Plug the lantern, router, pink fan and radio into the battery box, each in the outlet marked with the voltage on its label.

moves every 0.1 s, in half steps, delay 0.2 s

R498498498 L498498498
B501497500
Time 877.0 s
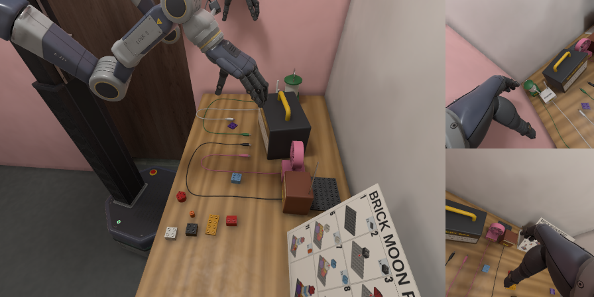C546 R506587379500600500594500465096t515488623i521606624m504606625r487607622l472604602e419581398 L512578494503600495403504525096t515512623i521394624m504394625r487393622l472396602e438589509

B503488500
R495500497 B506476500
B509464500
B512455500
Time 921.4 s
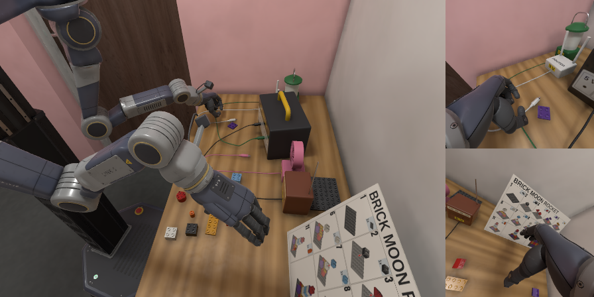C546 R499615310500600500594500465096t515488623i521606624m504606625r487607622l472604602e412609328 L488662460549587489477500403010t517471606i518436608m506456574r490460566l479461559e385625407

L498498500
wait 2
L513520496
L527542491500502500500
L531546490
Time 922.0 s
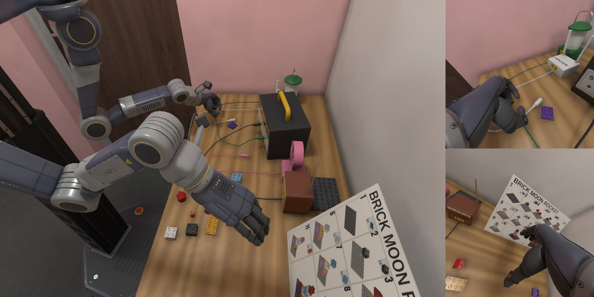C546 R499615310500600500594500465096t515488623i521606624m504606625r487607622l472604602e412609328 L488663460549587489478500403010t517471606i518436608m506456574r490460566l479461559e385625406

L525540493
L518530499
L511520504
L510508508
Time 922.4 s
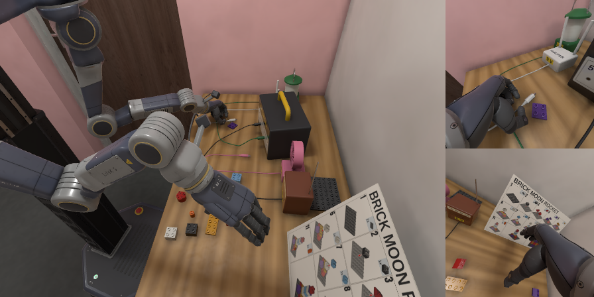C546 R499615310500600500594500465096t515488623i521606624m504606625r487607622l472604602e412609328 L494672459548587488477500403010t517471606i518436608m506456574r490460566l479461559e388626410

L508502511
L503500508
hold
Lt500499500
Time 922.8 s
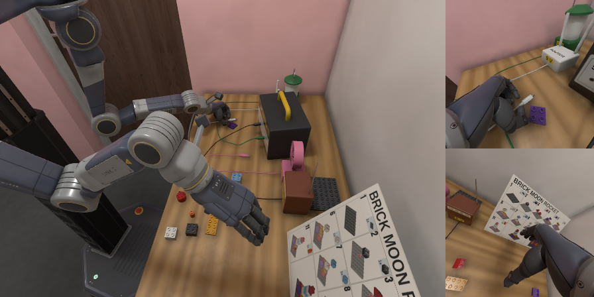C546 R499615310500600500594500465096t515488623i521606624m504606625r487607622l472604602e412609328 L497675461548587488477500403009t517471606i518436608m506456574r490460566l479461559e391626412

hold
Li500499500
hold
hold
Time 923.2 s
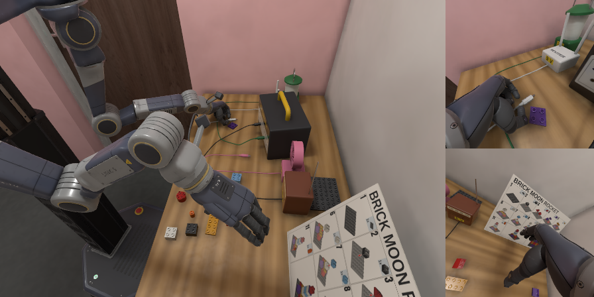C546 R499615310500600500594500465096t515488623i521606624m504606625r487607622l472604602e412609328 L497675461548587488477500403009t517470606i518436608m506456574r490460566l479461559e391626412

L500500500t500495500i500505500
L502500500
L502498500
L502498500i501505500
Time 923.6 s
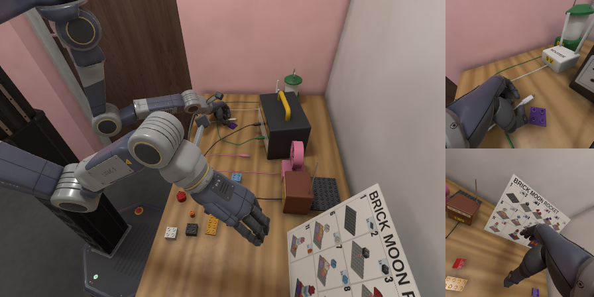C546 R499615310500600500594500465096t515488623i521606624m504606625r487607622l472604602e412609328 L497675461548587488477500403008t518469606i518436608m506456574r490460566l479461559e392627413

L502498500i501505500
Lt500499500i501505500
L500498500t500498500i500505500
Lt500500499i500502499
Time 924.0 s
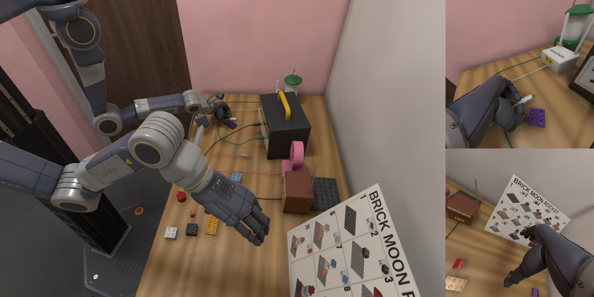C546 R499615310500600500594500465096t515488623i521606624m504606625r487607622l472604602e412609328 L497675461548587488477500403000t518465606i519444608m506456574r490460566l479461559e392627413

Lt501497498i501504497m500500498r500500497l500500498
Li501504498m500500497
Lt500498499i500502499m500500497r500500497l500500497
Lt500498500m500500497r500500497
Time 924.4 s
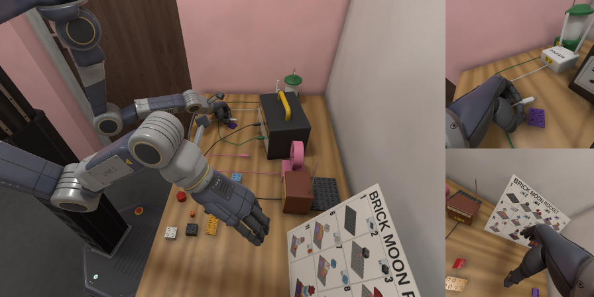C546 R499615310500600500594500465096t515488623i521606624m504606625r487607622l472604602e412609328 L498675461548587488477500403000t518464606i519446607m507456573r490460565l479461558e392627413

Lm500500497l500499498
Lr500499498
Li500502499
hold
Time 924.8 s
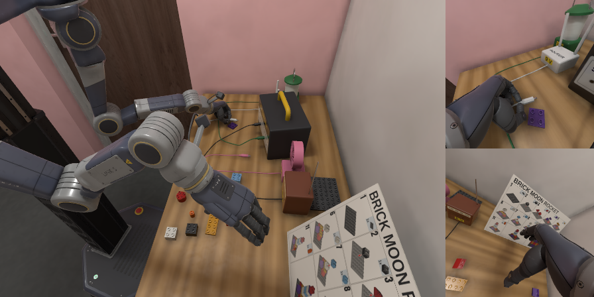C546 R499615310500600500594500465096t515488623i521606624m504606625r487607622l472604602e412609328 L498675461548587488477500403000t518464606i519447607m507456569r490460561l478460555e392627413

hold
L498472498
L498444498
L500432490498496498500
L506434475496494499500
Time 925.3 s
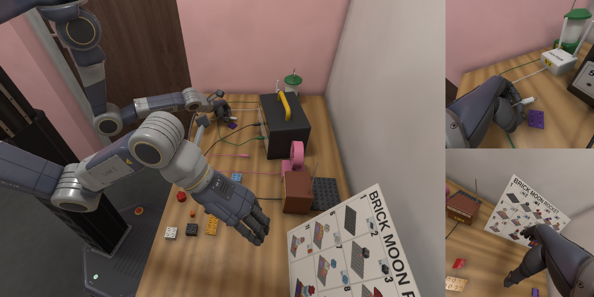C546 R499615310500600500594500465096t515488623i521606624m504606625r487607622l472604602e412609328 L498671461548587488477500403000t518464606i519447607m507456568r490459561l478460555e392627413

L515454449492488501500
L523478427490480502500
L526492418488478500500
L526496416488478500500t500497499m500500499
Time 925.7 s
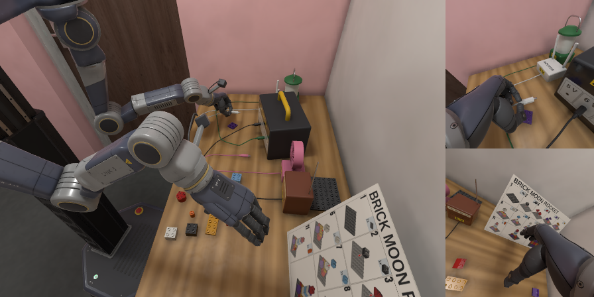C546 R499615310500600500594500465096t515488623i521606624m504606625r487607622l472604602e412609328 L500659453549586488484495401000t518464606i519447607m507456568r490459561l478460555e393627415

L526496416486478501500i500503499r500499499l500500499
L526498418486478501500m500500498r500499498
L530506430490482502500t501497498l500500498e570492528
L535512447492486501500t501496498i501504498
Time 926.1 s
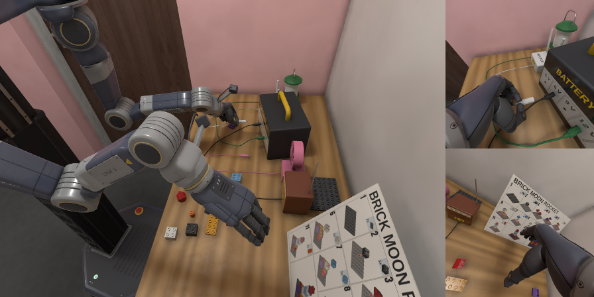C546 R499615310500600500594500465096t515488623i521606624m504606625r487607622l472604602e412609328 L507659434551585488501486401000t517464606i519447608m507456567r490458560l478460555e402627421

L532516474494492501500m500500499r500500499
L525516491
L512508500
hold
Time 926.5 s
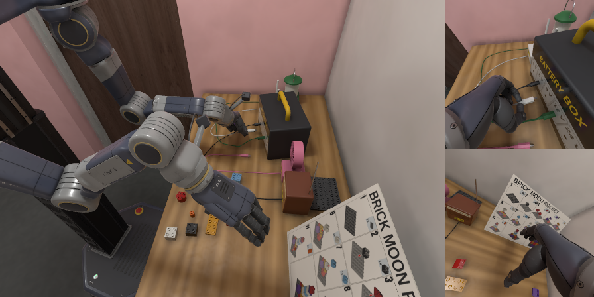C546 R499615310500600500594500465096t515488623i521606624m504606625r487607622l472604602e412609328 L514662425551585489510481402000t518464606i519447608m507456566r490458559l478460553e415625425

L498498500
hold
hold
L510498500499498504500
L520498500499496508500
